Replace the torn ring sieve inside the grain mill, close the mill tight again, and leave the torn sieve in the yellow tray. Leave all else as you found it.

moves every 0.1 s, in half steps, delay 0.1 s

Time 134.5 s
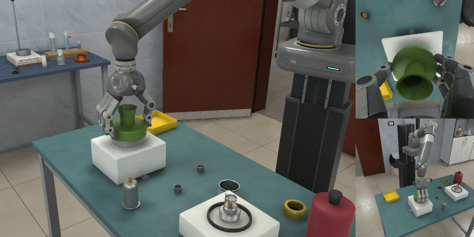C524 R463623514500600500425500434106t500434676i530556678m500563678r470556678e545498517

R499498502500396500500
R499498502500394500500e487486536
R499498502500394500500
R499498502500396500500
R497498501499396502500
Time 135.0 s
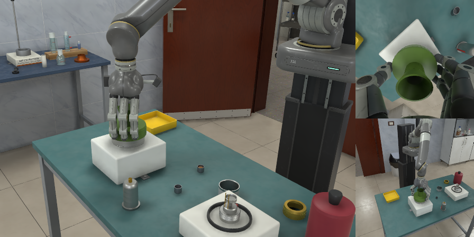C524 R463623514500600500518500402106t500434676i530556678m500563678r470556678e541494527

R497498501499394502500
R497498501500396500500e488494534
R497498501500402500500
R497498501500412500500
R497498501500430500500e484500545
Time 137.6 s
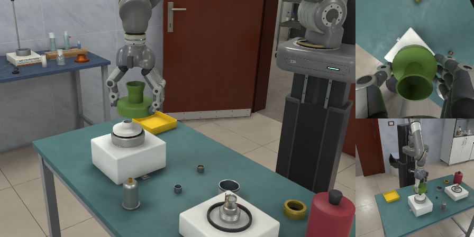C524 R474605519500600499599500484106t500434676i530556678m500563678r470556678e546476552

R589522536500514500500
R587536536501514498500
R584544537501514498500
R580552532501514498500
R574560530501512498500
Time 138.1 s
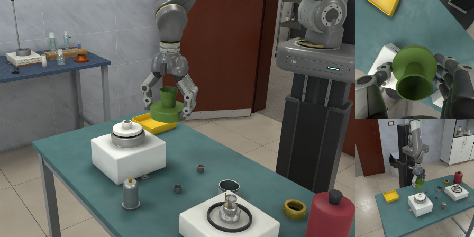C524 R498616529499600500595501470106t500434676i530556678m500563678r470556678e554469554

R567568527500510500500
R559576524500510500500
R549578518501508498500
R537578515501506498500
R524570510
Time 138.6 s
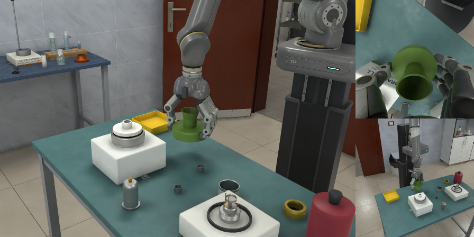C524 R513637534500600500593500462106t500434676i530556678m500563678r470556678e547476550

R515560506
R507546503
R502534501499502502500
R500524500
R500516500500500500500
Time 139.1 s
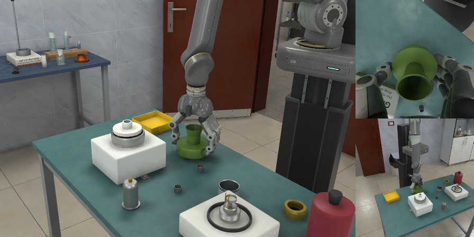C524 R515649535500600500592500461106t500434676i530556678m500563678r470556678e540485547

R500510500
R502508501
hold
R500500500
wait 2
Rt500523499i500488500m500482500r500489500
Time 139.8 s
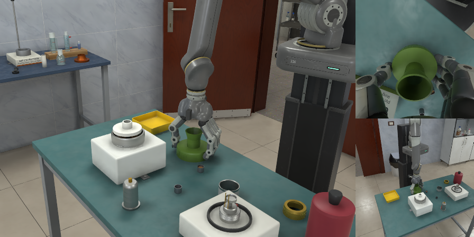C524 R515651535500600500592500461106t500434676i530556678m500563678r470556678e539487546

Rt500513503i500508502m500493503r500510502
Rt500494505i500533500m500508504r500534498
Rt500475500i500562483m500523500r500555487
Rt500475499i500552482m500518499r500549484
R500502500m500515497r500530486
Rt500490497i500514489m500508498r500516489
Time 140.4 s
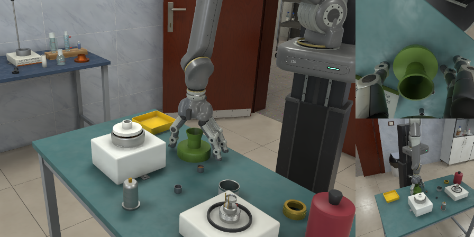C524 R515651535500600500592500461146t500414678i530614666m500584679r470612667e539487546

Ri500509493r500510492
hold
R500492500r500504496
R500480500m500501500
R500460500t500502501m500496501r500501499
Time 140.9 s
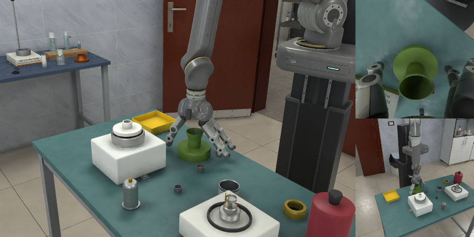C524 R515651535500600500592500461152t500408676i530624658m500590678r470623658e539486547

R498438499500502500500t500506502i500499501m500490503r500501499
R485420494500508500500t500504501i500501499m500498501r500504497e549444513
R467412486500518500500t500510503i500499501m500485504r500502499
R445414475501528498500t500500499i500502498m500501498r500504497
R430426469501538498500t500501498m500500498
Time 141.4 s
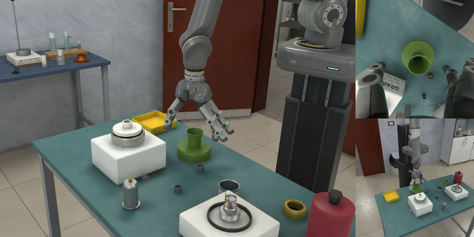C524 R511633534499600500589501455147t500413677i530623659m500584680r470623659e550473550

R419438465500544500500t500500498m500504497
R412448462500548500500t500502499m500499499
R407456462500550500500t500504499m500496499
R404464461500550500500t500505500m500496500
R408470460500548500500m500496500
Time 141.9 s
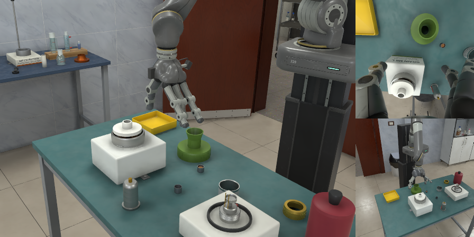C524 R489616525500600500562500422140t500417676i530622659m500580678r470625657e552473546

R416476463500546500500t500503500m500496500
R428484471500540500500m500495500
R441490476499532502500t500503500m500496500
R456496482499522502500t500503500m500495500
R472500489499514502500t500503500m500496500
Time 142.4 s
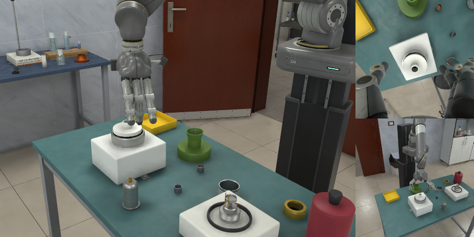C524 R466610515500600500523500403128t500422676i530622659m500573678r470625657e543485537

R485502494499508502500t500509500m500495500
R494500498t500503500m500496500
Rt500503500
Rt500501500
Rt500503499
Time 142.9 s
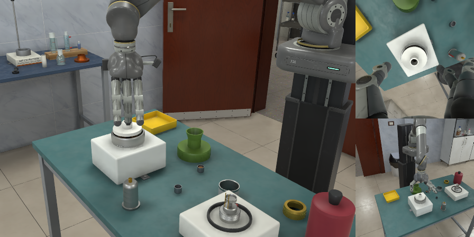C524 R463610514500600500518500402116t500428676i530622659m500567678r470625657e542486536

Rm500499500
R500500500t500505501i500500499m500490501r500497503
Rt500501500i500502498m500499500r500501500
Rt500504500i500502498m500493500r500499501
Rt500501499i500503497m500503499r500501499
Ri500505496
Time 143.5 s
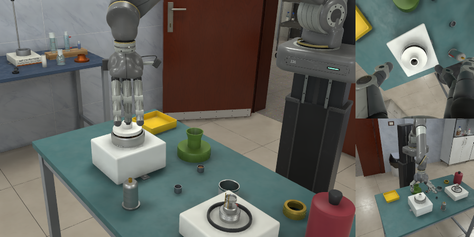C524 R463610514500600500519500402106t500433676i530620661m500562678r470623658e542486536

Rm500504500
hold
hold
hold
R497510501t500503500i500502498m500497500r500502498
R496522500t500507501i500499500m500492501r500499500
